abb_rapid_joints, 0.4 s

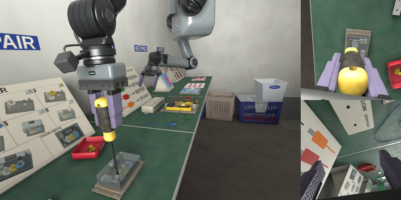R joints -24 4 -33 128 -18 -70 -7, 292 50 160, 35 51 -79, -82 58 0, 94. L joints -56 126 -14 72 -18 37 -6, 394 702 192, 0 0 -100, 86 -51 0, 36. Torso joints 512. Base. Camera 309 1042 320, -3 -97 -25, -100 5 -7
T_ROB_R: MoveAbsJ [-24.2,4.0,-33.0,128.3,-17.8,-70.0,-7.3], vmax, fine, tool0;
T_ROB_R: g_MoveTo 94.0;
T_ROB_L: MoveAbsJ [-55.8,126.1,-14.0,71.5,-17.8,37.1,-5.7], vmax, fine, tool0;
T_ROB_L: g_MoveTo 35.7;
Set_torso [512.3];
Set_base [0.0,0.0,0.0];

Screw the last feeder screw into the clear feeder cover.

T_ROB_R: MoveAbsJ [-24.4,4.0,-32.9,128.5,-17.9,-70.1,-7.3], vmax, fine, tool0;
T_ROB_L: MoveAbsJ [-58.7,132.0,-23.7,72.6,-0.6,37.8,-45.7], vmax, fine, tool0;
T_ROB_L: g_MoveTo 0.0;
Set_base [0.1,-0.1,0.0];
